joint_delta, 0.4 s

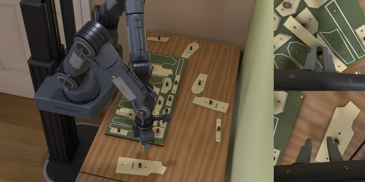R joints 12 26 -9 115 -26 34 -30, 389 -335 72, 1 0 -100, 51 -86 0, 30. L joints -53 58 -1 97 -17 43 24, 320 -143 73, 0 0 -100, -67 -74 0, 11. Torso joints 528. Base. Camera 612 -1298 1294, -19 71 -68, 97 26 0

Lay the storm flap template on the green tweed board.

R585519503454518496411500 L450579534391499544489489 B500500500
